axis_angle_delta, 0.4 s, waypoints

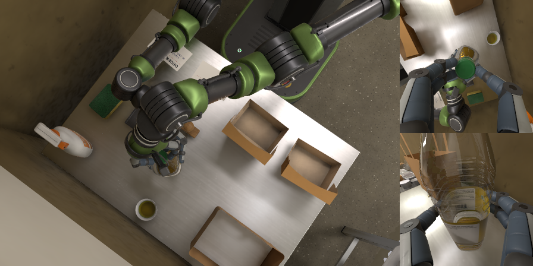R 778 -29 125, 69 68 -23, 70 -71 0, 65, tips 0 -44 145, 12 39 146, -12 39 146. L 777 -29 289, 8 22 -97, 90 -44 -3, 29, tips 0 23 145, 12 -23 146, -12 -23 146. Camera 775 93 1258, -10 -8 -99, -59 81 0

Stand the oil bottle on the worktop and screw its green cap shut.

right position: 0.0 0.0 -0.3; rotation: -0.19 0.98 -0.02 0.4; gripper: 5.0; thumb: 0.0 3.1 -0.7; index: 0.0 -2.6 -0.6; middle: 0.0 -2.5 -0.6
left position: 0.0 0.0 -1.3; gripper: 1.4; thumb: 0.0 -0.8 -0.2; index: 0.0 0.8 -0.2; middle: 0.0 0.7 -0.2
